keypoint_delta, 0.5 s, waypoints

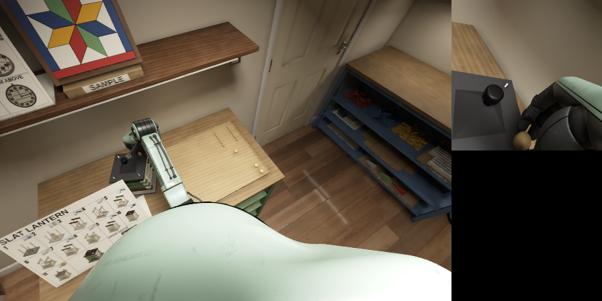R -399 745 484, 1 100 1, -85 0 53, 24, tips 19 34 149, 31 78 149, 9 78 149, -13 49 79. Base. Camera 936, 0 83 55, 100 0 0

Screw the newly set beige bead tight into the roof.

R499500502501500530498501468t500500500i500499500r500500500 B500500500
